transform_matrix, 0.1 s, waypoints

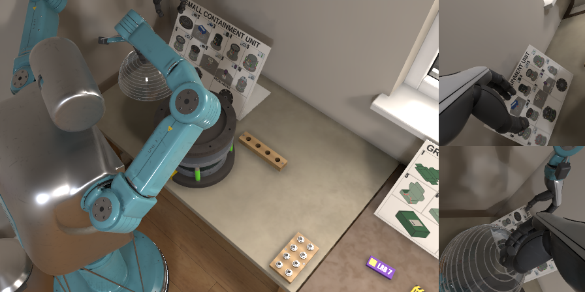R 404 161 1130, 0 1 -100, 67 74 0, 18, tips 15 30 124, 21 63 125, 4 63 126. L 580 300 1122, 0 0 -100, -96 29 0, 49, tips 16 -15 124, 21 -79 125, 4 -79 125. Base. Camera 9 -752 2050, 34 46 -82, 81 -59 0
right matrix: -0.739 0.673 -0.002 0.404 0.673 0.739 0.008 0.161 0.007 0.005 -1.000 1.130; gripper: 0.018; thumb: 0.015 0.030 0.124; index: 0.021 0.063 0.125; middle: 0.004 0.063 0.126
left matrix: -0.287 -0.958 -0.003 0.580 -0.958 0.287 -0.004 0.300 0.005 0.002 -1.000 1.122; gripper: 0.049; thumb: 0.016 -0.015 0.124; index: 0.021 -0.079 0.125; middle: 0.004 -0.079 0.125
base: 0.000 0.000 0.000

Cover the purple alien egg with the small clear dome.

right matrix: -0.729 0.685 -0.003 0.420 0.685 0.729 0.004 0.118 0.005 0.001 -1.000 1.139; gripper: 0.004; thumb: 0.016 0.049 0.118; index: 0.020 0.053 0.122; middle: 0.004 0.056 0.123
left matrix: -0.288 -0.958 0.001 0.579 -0.958 0.288 0.004 0.300 -0.004 0.000 -1.000 1.123; gripper: 0.048; index: 0.021 -0.078 0.125; middle: 0.004 -0.078 0.125
